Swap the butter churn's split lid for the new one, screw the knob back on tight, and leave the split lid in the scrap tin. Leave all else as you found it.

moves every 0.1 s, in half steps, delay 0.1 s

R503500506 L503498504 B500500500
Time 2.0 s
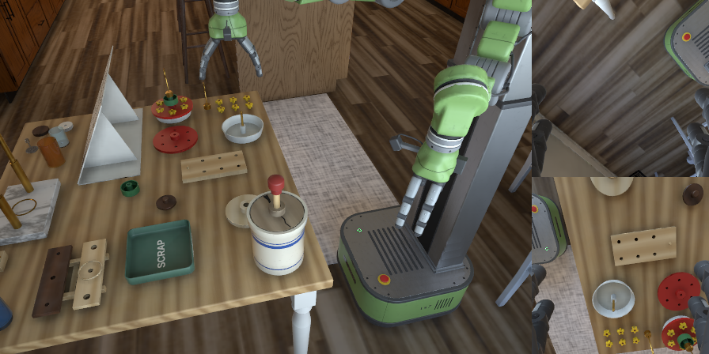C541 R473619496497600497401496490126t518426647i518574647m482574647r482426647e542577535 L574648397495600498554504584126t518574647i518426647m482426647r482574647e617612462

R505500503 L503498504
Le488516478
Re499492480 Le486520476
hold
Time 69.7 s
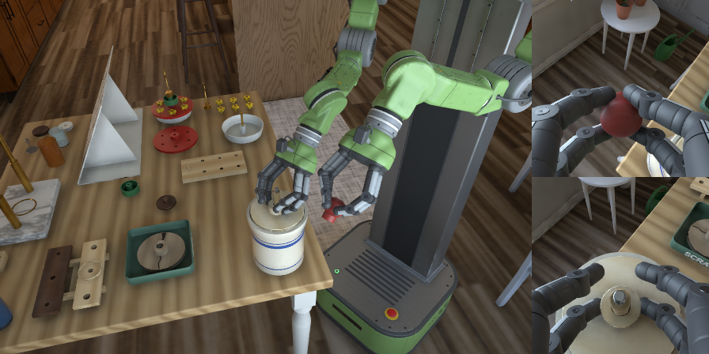C541 R499658411453570447425500566027t518479647i518521647m482523647r482477647e558615515 L526626375449569448424491564006t521509644i518488644m482489644r482513644e624605441

R502504502
hold
R500500502
Rm500477491r500524491
Rm500476491
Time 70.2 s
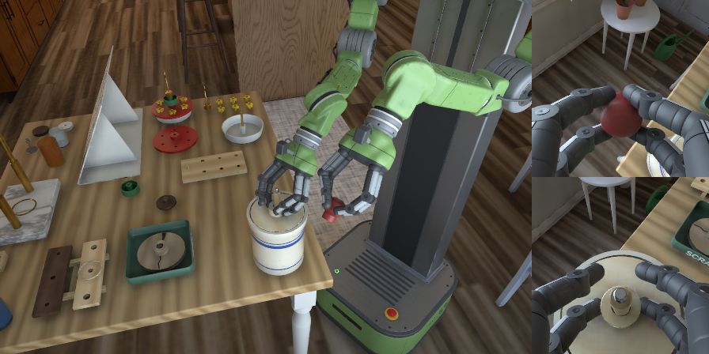C541 R499659410453570446425500566027t518479647i518521647m482523647r482477647e558616515 L526626375449569448424491564006t521509644i518488644m482489644r482513644e624605441

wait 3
R502502502
hold
Rm500475491r500525491
R500502502
Rt500499500i500501500m500476491r500524491
Rt500493500i500507500m500482492r500518492
Rt500487500i500513500m500489494r500511494
Rt500483500i500517500m500497496r500503496
Rt500486500i500515500m500501497r500499497
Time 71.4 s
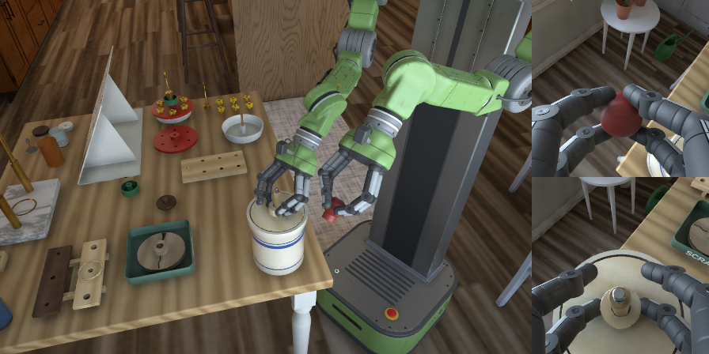C541 R499659411453570446425500566038t518473647i518526647m482523646r482477646e558616515 L526626375449569448424491564006t521509644i518488644m482489644r482513644e624605441

Rm500504499r500496499
Rm500507500r500493500
Rm500509501r500491501
Rm500512502r500488502
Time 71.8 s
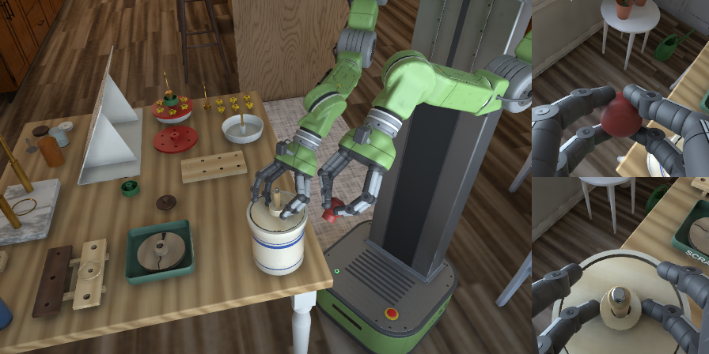C541 R499660411453570447425500566066t518459647i518541647m482527644r482474644e558616515 L526626375449569448424491564006t521509644i518488644m482489644r482513644e624605441

Rm500511502r500489502
Rm500509502r500490502
Rm500507502r500492502
Rm500506501r500494501
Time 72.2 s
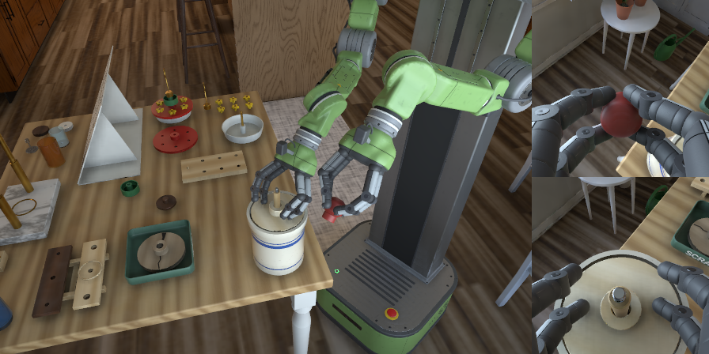C541 R499659411453570446425500566066t518459647i518541647m482539646r482461646e558616515 L526626375449569448424491564006t521509644i518488644m482489644r482513644e624605441

Rr500495501
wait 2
R516488520498502498500t500504500i500496500m500497500r500503500 L494498511501504492500e487502494
R531472537498506498500t500505500i500495500m500490500r500509500 L486498523503510485500e471504487
R537448546498512498500t500505500m500489500r500511500 L478496534506514479500e454502482
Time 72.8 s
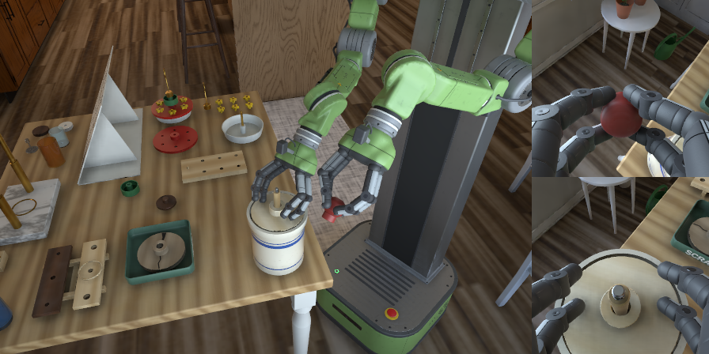C541 R500659412453570446425501567066t518459647i518541647m482543647r482457647e559615517 L526626376450570449424493565006t521509644i518488644m482489644r482513644e623605440

R525438550500518500500t500505500i500495500m500495500r500505500e509492537 L473496541507516472500e444492479
R482444548502522500500t500505500i500495500m500496500r500504500e504510513 L471496544509518470500e437488478
R435458546502524502500t500503499i500495499m500495499r500505499e502510489 L471498544511518470500e436484481
R408466545502524502500t500513497i500481496m500479495r500521495e502500479 L469496544511520472500e434480481
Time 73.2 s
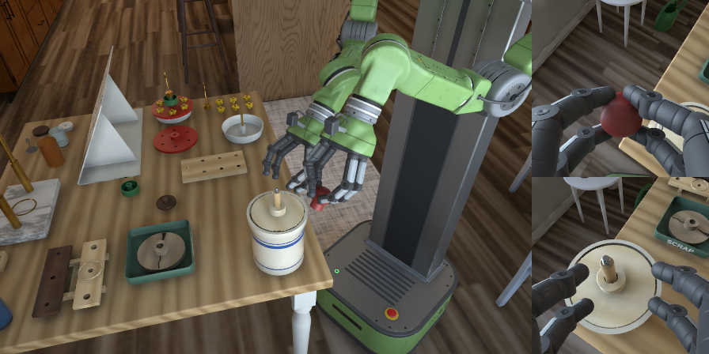C541 R503648422447570452433502575053t518466647i518535647m482534647r482466647e561614525 L520626384459581458431503573006t521509644i518488644m482489644r482513644e612605436

R402470546500522502500t500503499i500495499m500495499r500505499e500494476 L467496542513520471500e434476483
R403476548500520502500t500499501i500502501m500503501r500497501e495498472 L469498544514522473500e437470487
R403476549500520502500i500508502r500490502 L469494544514522475500
R407476549500520502500 L471496546514522475500
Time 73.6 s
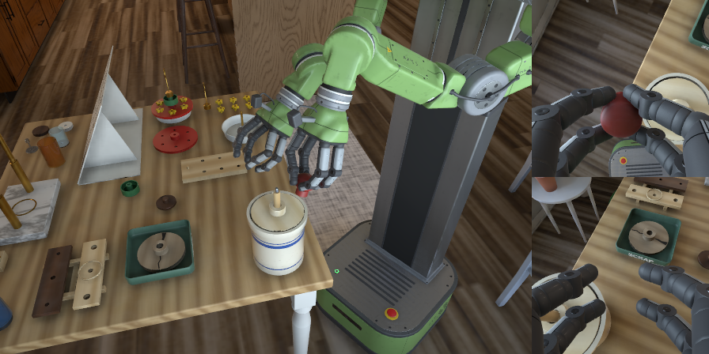C541 R482642432440570461446501584039t518472645i518526645m482525645r482475646e561614520 L513626393472591471444509582006t521509644i518488644m482489644r482513644e599600433

R405474549500520502500 L471496544516522475500
R405474549501522504500 L471498544516522477500
R405474547499522504500 L469498544517524479500
R408476545499520504500 L471498542517522479500
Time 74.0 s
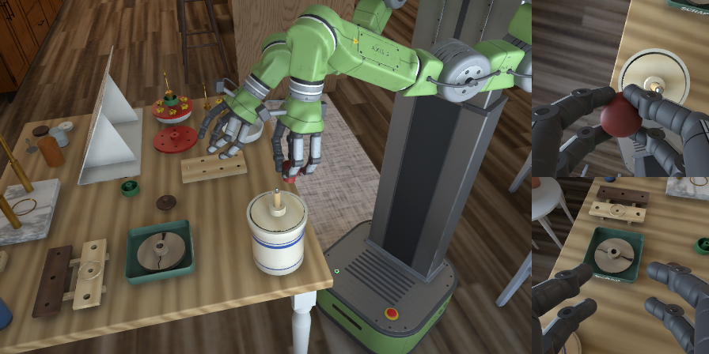C541 R462637442434569470459500591047t518469647i518531647m482531647r482469647e556614513 L507626403486598485460508591006t521509644i518488644m482489644r482513644e587591431

R416478543499518504500 L474496539517520481500
R433482536501514504500 L481498532514516485500
R454486526500510502500 L488498522511512492500
R478490514500506502500 L496498511506506497500
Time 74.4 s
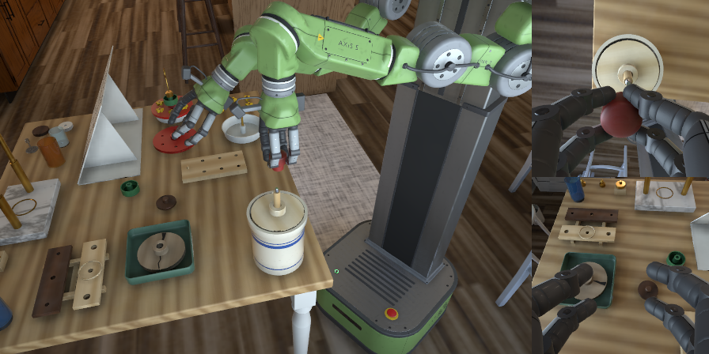C541 R443633451430568478470500595047t518469647i518531647m482531647r482469647e548613507 L501626411498600497475502597006t521509644i518488644m482489644r482513644e576582430

R497494505 L503498504502502500500
hold
hold
hold
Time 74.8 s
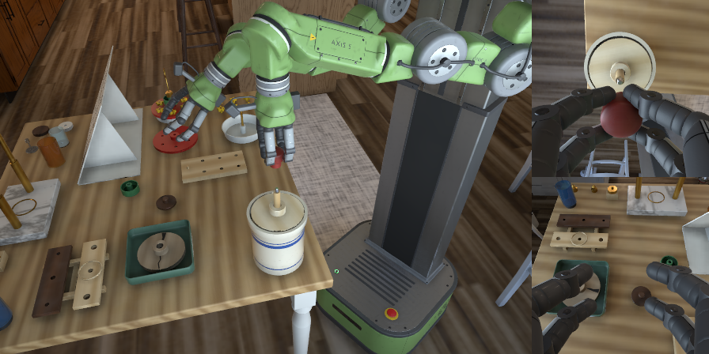C541 R440632453429567480473500596047t518469647i518531647m482531647r482469647e546613507 L501626413500600500478500597006t521509644i518488644m482489644r482513644e574580430

hold
R502498498
L504498499
L504498499
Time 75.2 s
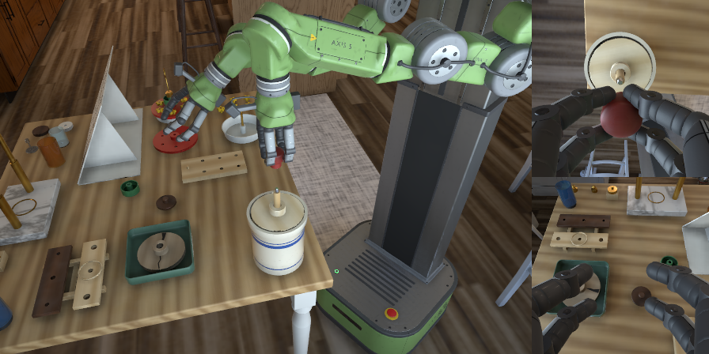C541 R440632453429567480473500596047t518469647i518531647m482531647r482469647e546613506 L500626413500600500478500597006t521509644i518488644m482489644r482513644e574581429

hold
hold
hold
L504522499500496500500
L504546497500494500500
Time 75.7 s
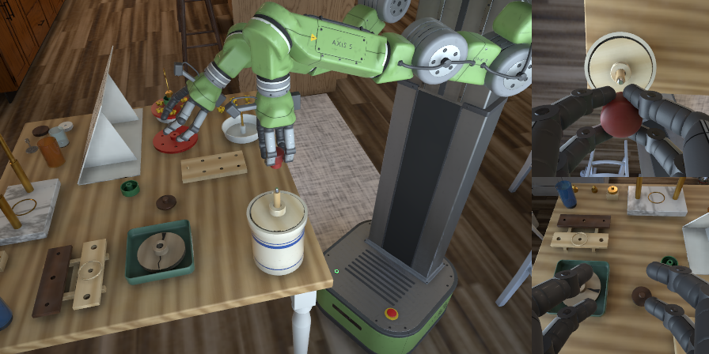C541 R440632453429567480473500596047t518469647i518531647m482531647r482469647e546613506 L500626413500600500477500597006t521509644i518488644m482489644r482513644e574581429

L504554497500494500500
L504548497500494500500
L504542499
L502532500
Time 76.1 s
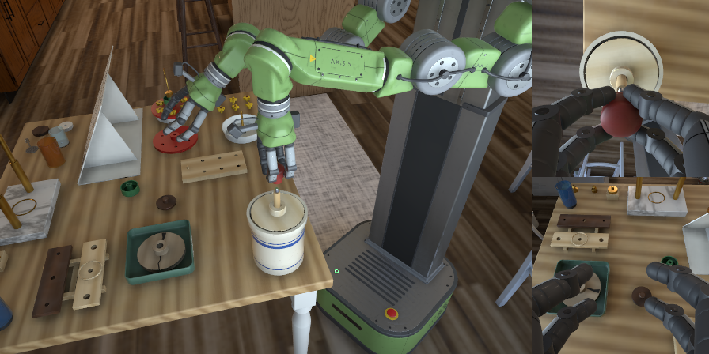C541 R440632453429567480473500596047t518469647i518531647m482531647r482469647e546613506 L501637412501600500473500596006t521509644i518488644m482489644r482513644e575586429

L502518502
hold
hold
hold
hold
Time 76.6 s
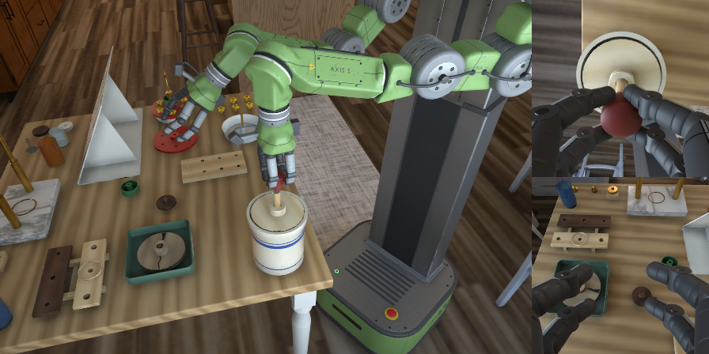C541 R440632453429567480473500596047t518469647i518531647m482531647r482469647e546613506 L501640412500600500473500596006t521509644i518488644m482489644r482513644e575588429

L504504499
L504510499502500502500
Re498498498 L504514499e502516498
L502512500
L502506500
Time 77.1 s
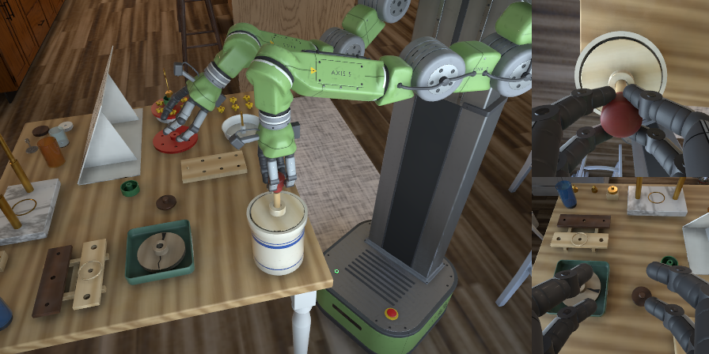C541 R440632453429567480473500596047t518469647i518531647m482531647r482469647e546612506 L501643412500600501473499596006t521509644i518488644m482489644r482513644e576590429

L504504501
hold
hold
L504506499
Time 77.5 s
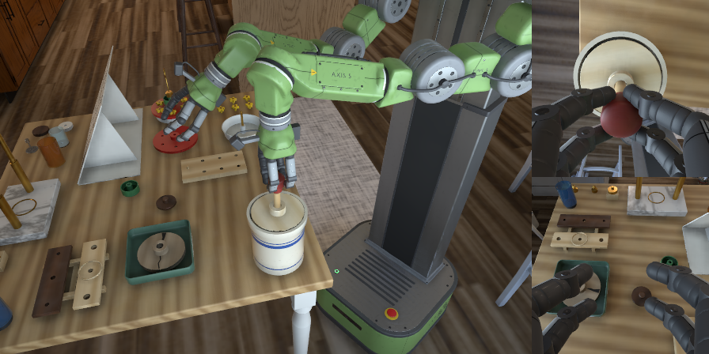C541 R440632453429567480473500596047t518469647i518531647m482531647r482469647e546612506 L501643412500600501473499596006t521509644i518488644m482489644r482513644e576591429

L506508499500506500500
L504508499500544500500
L504508499498586500500
L504508499498608500500
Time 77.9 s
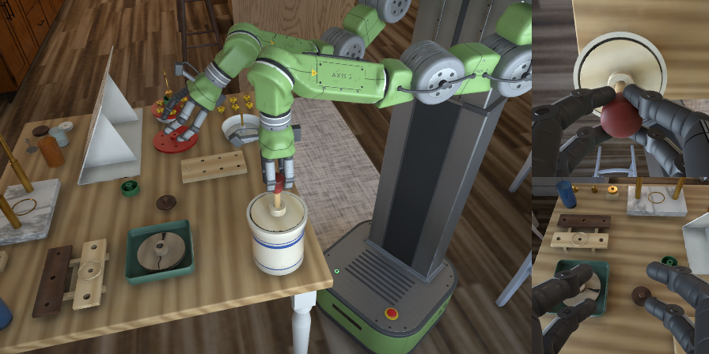C541 R440632453429567480473500596047t518469647i518531647m482531647r482469647e546612506 L501643412499600501493499600006t521509644i518488644m482489644r482513644e576591429

L502508502500612500500
L502508502500614498500
L502508502500614500500
L504508501500614500500
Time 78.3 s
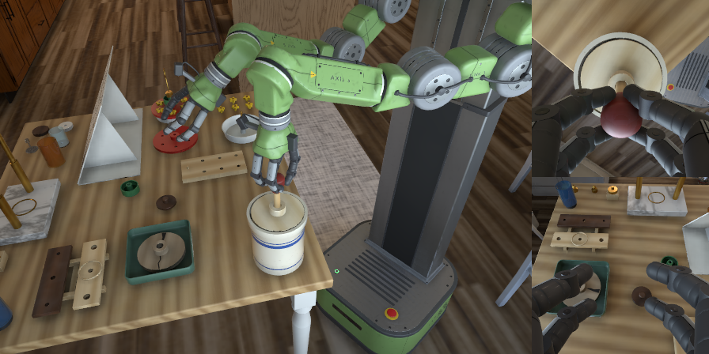C541 R440632453429567480473500596047t518469647i518531647m482531647r482469647e546612506 L500643413499600500560500580005t521509644i518488644m482489644r482513644e575594429

L504508501500614500500
L503508504500612500500
L505508503500614500500
L505508503500614500500
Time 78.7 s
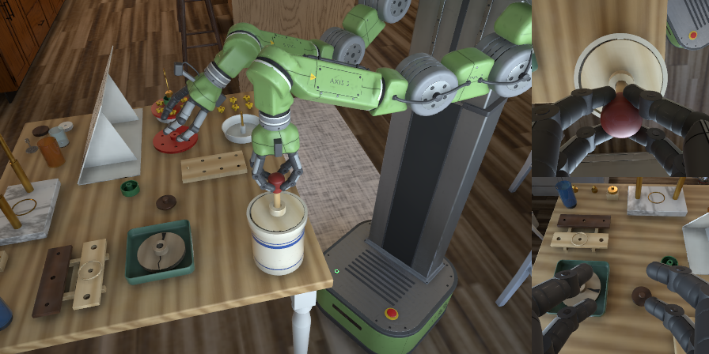C541 R440632453429567480473500596047t518469647i518531647m482531647r482469647e546612506 L500643413499600500600501502005t521509644i518488644m482489644r482513644e574598429

L505508503500614500500
L505508503500612498500
L507508503500612498500
L507508503500614500500
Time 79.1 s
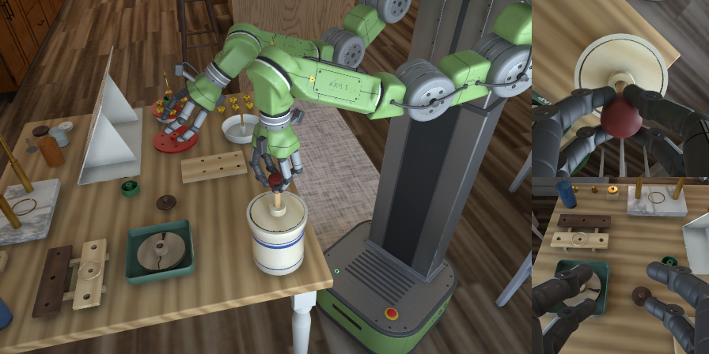C541 R440632453429567480473500596047t518469647i518531647m482531647r482469647e546612506 L500643413500600500570500429005t521509644i518488644m482489644r482513644e574601429

L506508501500614500500
L506508501500612500500e498510500
L506508501500612500500e502506500
L506508501500614500500e502504500
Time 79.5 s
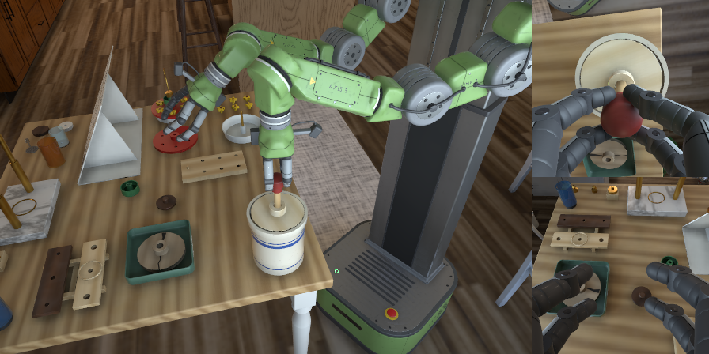C541 R440632453429567480473500596047t518469647i518531647m482531647r482469647e546612506 L501643413499600500506500400005t521509644i518488644m482489644r482513644e573603429

L506508501500614500500e502504500
L506508499500614500500e502504500
L506508499498614500500e502504500
L506508499498612500500e502504500
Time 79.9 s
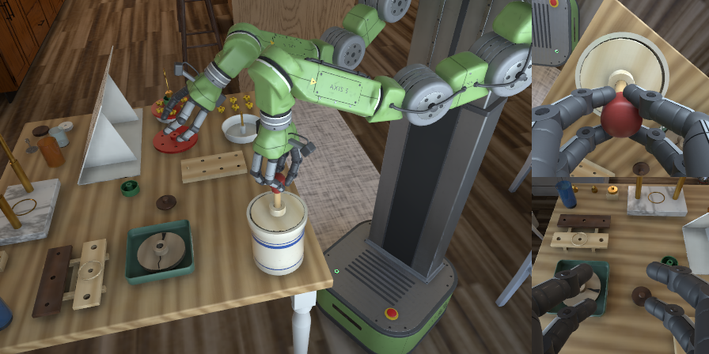C541 R440632453429567480473500596047t518469647i518531647m482531647r482469647e546612506 L501643413499600501424500435005t521509644i518488644m482489644r482513644e574603429

L506508499500612498500e500504500
L506508499500612498500e500506498
L506508499500606500500e502508498
L506508499500568500500e500510500
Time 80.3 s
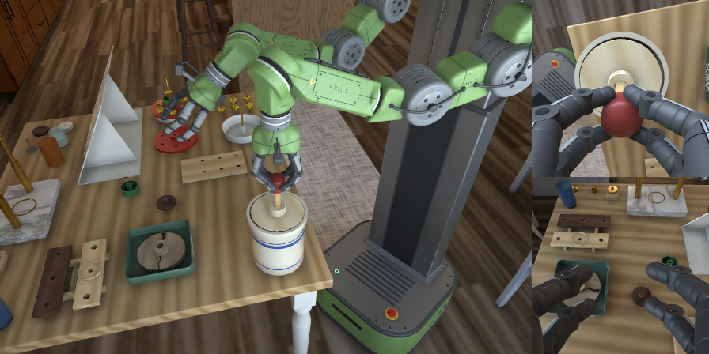C541 R440632453429567480473500596047t518469647i518531647m482531647r482469647e546612506 L501643413499600500400499509005t521509644i518488644m482489644r482513644e573603429

L506508499500528500500
hold
hold
L504498497
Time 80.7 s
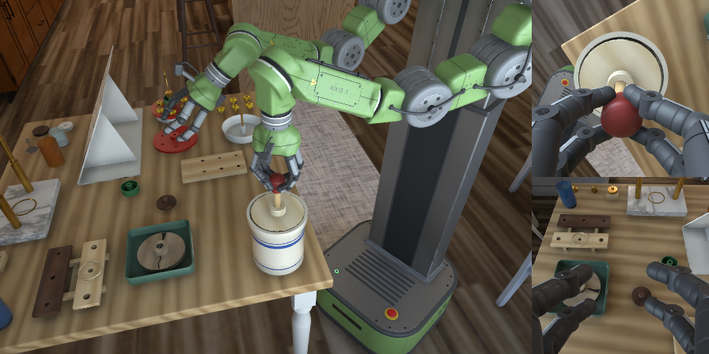C541 R440632453429567480473500596047t518469647i518531647m482531647r482469647e546613506 L501643413499600500405499530005t521509644i518488644m482489644r482513644e573604429

L501490496500492498500
L502488498500454498500
L502492502500412500500
L505496503500392500500
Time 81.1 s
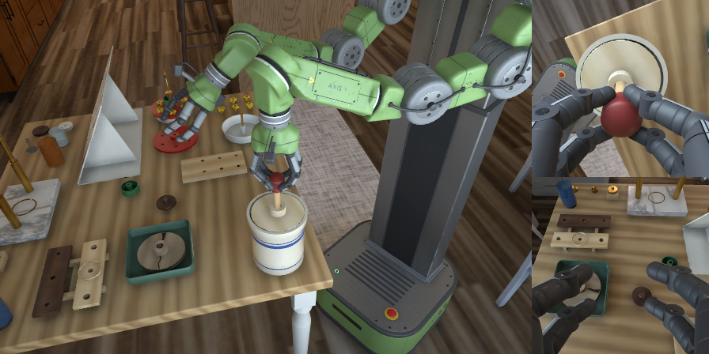C541 R440632452429567480473500596047t518469647i518531647m482531647r482469647e546613506 L501642412500600500400500508006t521509644i518488644m482489644r482513644e573602429

L505498503500388500500
L502496502500386500500
L502498502500386500500
L500498500500386500500e502484500
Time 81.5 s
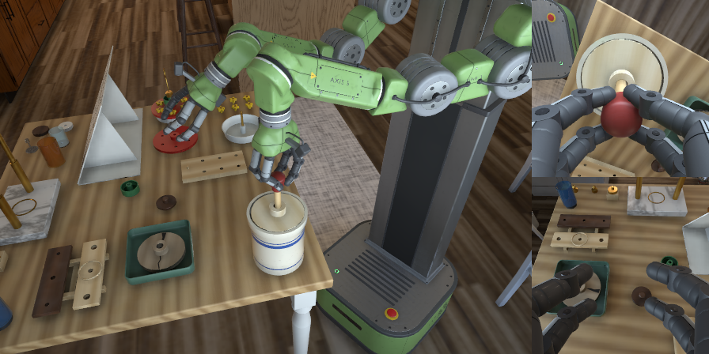C541 R440632453429567480473500596047t518469647i518531647m482531647r482469647e546613506 L501642413500600500426500432006t521509644i518488644m482489644r482513644e574598429

L500498502500388500500
L502498502500388500500
L502498502500386500500
L502498500502386500500
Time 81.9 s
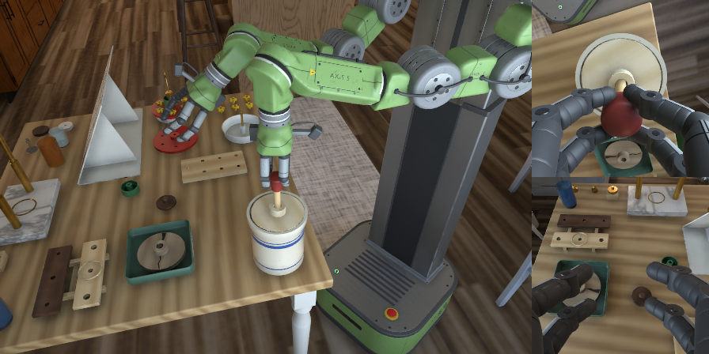C541 R440632453429567480473500596047t518469647i518531647m482531647r482469647e546613506 L501642413500600500500500400006t521509644i518488644m482489644r482513644e575594430

L500498500502388500500
L502498500500388500500e502484500
L502498500500386500500
L502498500500386500500
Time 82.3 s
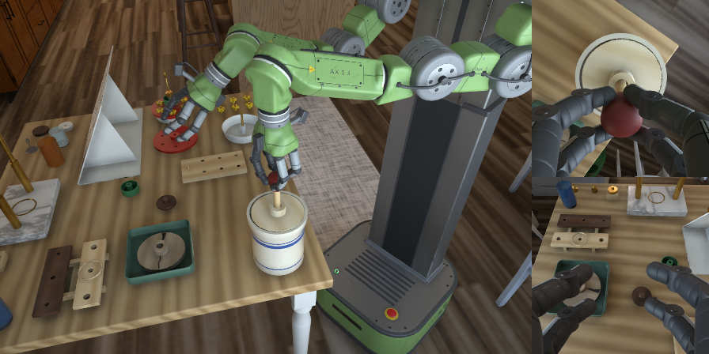C541 R440632453429567480473500596047t518469647i518531647m482531647r482469647e546612506 L500642413500600500574500432006t521509644i518488644m482489644r482513644e575589430

L502500500500386500500e498488498
L502498500500388500500e498496498
L502498498500388500500e498502498
L502496498500386500500e498498498
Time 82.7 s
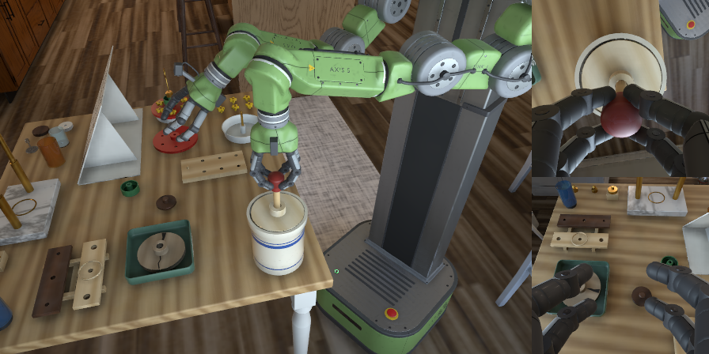C541 R440632453429567480473500596047t518469647i518531647m482531647r482469647e546612506 L500642413500600500600500508006t521509644i518488644m482489644r482513644e575587430

L504498497500386500500e498500498
L504498497500386500500e500498498
L504500499500386500500e500502498
L504498499500386502500e500500500
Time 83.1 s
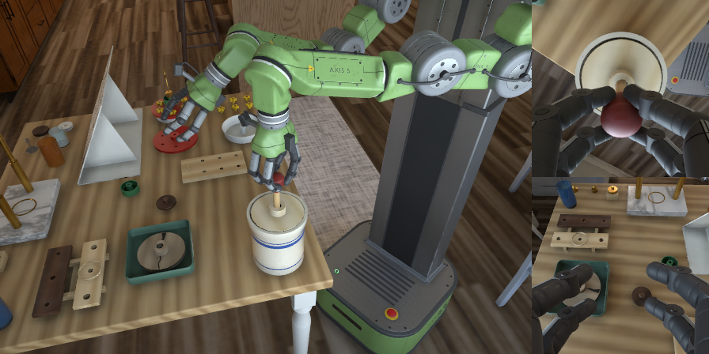C541 R440632453429567480473500596047t518469647i518531647m482531647r482469647e546612506 L500642412500600500561500579006t521509644i518488644m482489644r482513644e575587429

L504498499500386500500e502500500
L504496499500386500500
L504500501500394500500
L506508501500432500500
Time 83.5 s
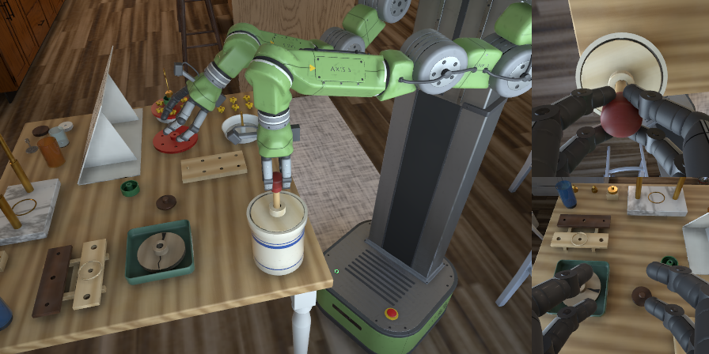C541 R440632453429567480473500596047t518469647i518531647m482531647r482469647e546612506 L500642412500600500483500599006t521509644i518488644m482489644r482513644e576586429

L506516501500482500500
L504512501500542500500
L502508502500588500500
L502508500500612500500
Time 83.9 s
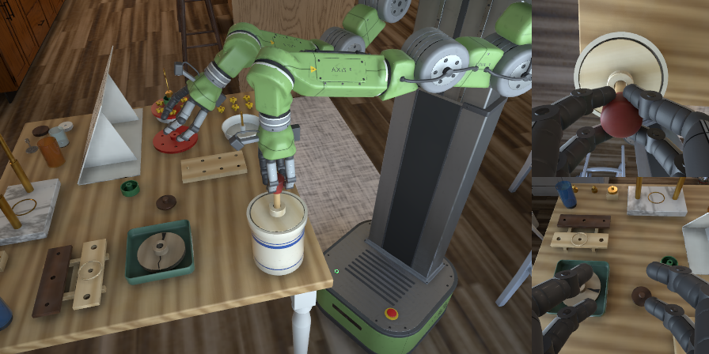C541 R440632453429567480473500596047t518469647i518531647m482531647r482469647e546612506 L501643412500600500484500599006t521509644i518488644m482489644r482513644e576585429

L502508500500616500500
L502508502500616500500
Re500498500 L502508502500616500500e498530500
L502508502500616500500
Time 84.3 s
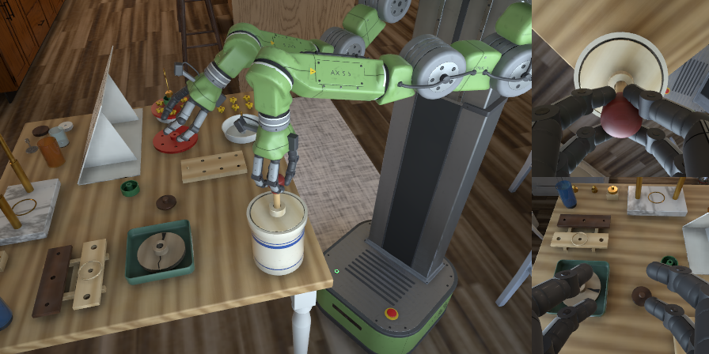C541 R440632453429567480473500596047t518469647i518531647m482531647r482469647e546612506 L500643412500600500561500579005t521509644i518488644m482489644r482513644e575588429

L502508502500618500500
L503508504500618500500
R502500500 L505508503500616500500
L505508503500616500500
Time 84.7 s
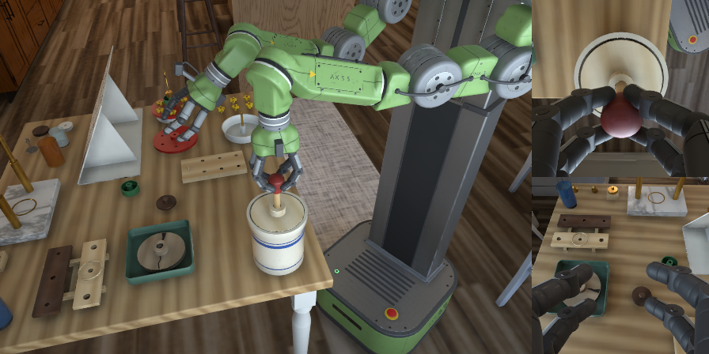C541 R440632453429567480473500596047t518469647i518531647m482531647r482469647e546612506 L500643412499600500598501518005t521509644i518488644m482489644r482513644e575593429

L505508503500616500500
L505508503500616500500
L507508503500616500500
L507508503500616498500
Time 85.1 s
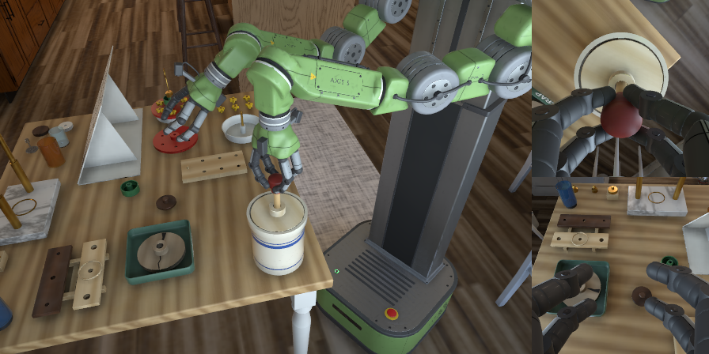C541 R440632453429567480473500596047t518469647i518531647m482531647r482469647e546612506 L500643413499600500573501432005t521509644i518488644m482489644r482513644e575597429

L506508501500616498500
L506508501500618500500
L506508501500618500500
L506508501500616500500
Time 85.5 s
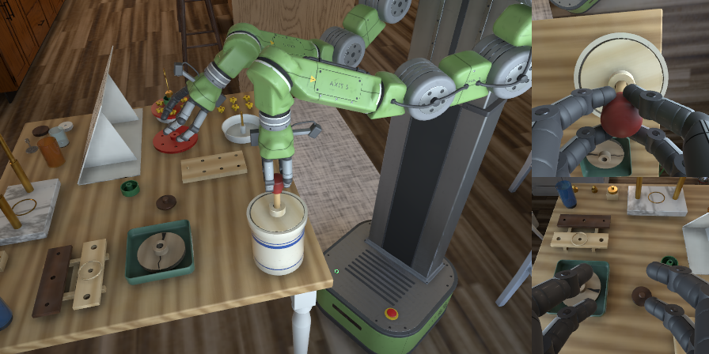C541 R440632453429567480473500596047t518469647i518531647m482531647r482469647e546612506 L500643413499600500499500400005t521509644i518488644m482489644r482513644e574600429

L506508501500616500500
L508508499500616500500
L506508499500616498500e500506498
L506508499500616498500e502502500
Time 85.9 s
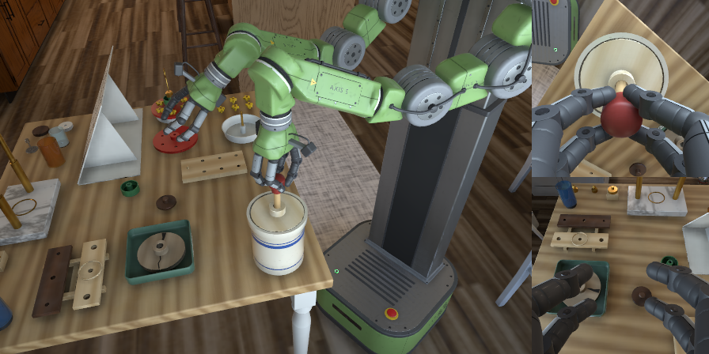C541 R440632453429567480473500596047t518469647i518531647m482531647r482469647e546612506 L501643413499600500426499433005t521509644i518488644m482489644r482513644e574604429

L506508499500616500500e502504500
L506508497500616500500
L506508497500610500500
L506508499500570500500
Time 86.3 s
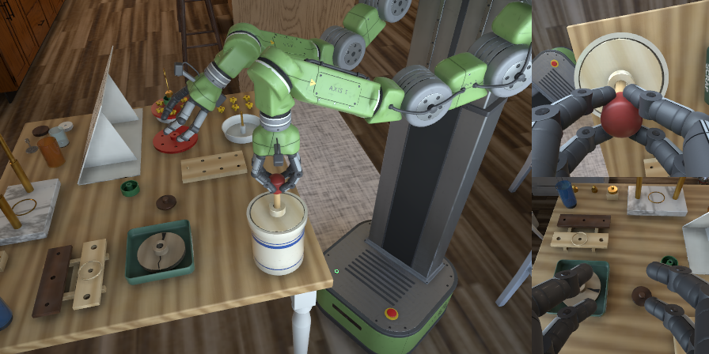C541 R440632453429567480473500596047t518469647i518531647m482531647r482469647e547612507 L501643412499600500400499509005t521509644i518488644m482489644r482513644e573604429

L506508499500528500500
hold
hold
L504498497500502498500
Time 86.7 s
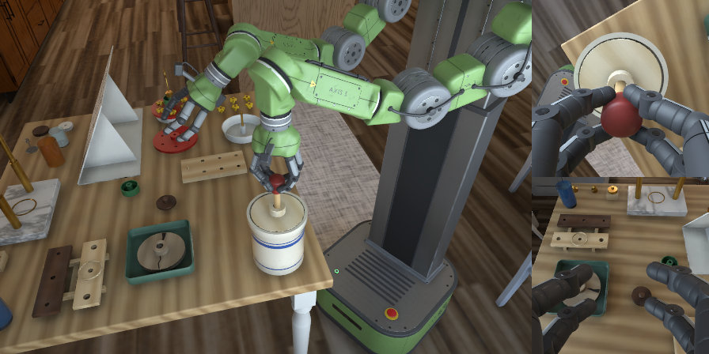C541 R440632453429567480473500596047t518469647i518531647m482531647r482469647e547612506 L501643412499600500404499529005t521509644i518488644m482489644r482513644e573605429

L502490498500494498500
L502490500500456500500
L502492502500414500500
L505496503500392500500
